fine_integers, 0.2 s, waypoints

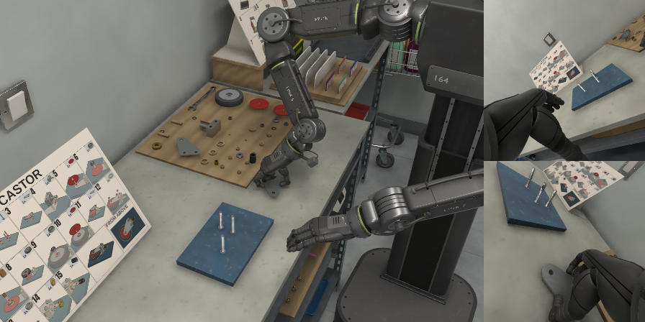R 338 -401 4, 0 -1 -100, 63 -77 1, 26, tips 14 13 91, 13 66 92, 5 38 53, -9 35 48, -18 35 43. L 588 -168 120, 12 -27 -96, -41 87 -29, 81, tips 13 10 103, 18 -89 104, 3 -90 105, -11 -90 102, -24 -88 86. Base. Camera 1316 101 938, -68 -41 -61, -52 85 0
33778,-40147,386,29502,10511,8,2620,1356,1299,9115,1316,6551,9158,545,3808,5297,-858,3537,4760,-1849,3526,4293,58844,-16793,11960,-6615,29739,-4444,8060,1265,1040,10328,1773,-8906,10425,334,-8955,10524,-1054,-9009,10211,-2366,-8788,8574,0,0,0

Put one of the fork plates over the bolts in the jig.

33791,-40100,1113,29496,10517,19,1127,1349,2251,8878,1445,5586,8855,546,3810,5288,-885,3501,4805,-1872,3563,4249,58819,-16761,11972,-6619,29738,-4449,8060,1263,1036,10330,1774,-8905,10425,334,-8955,10525,-1055,-9011,10210,-2367,-8788,8574,1,-1,2
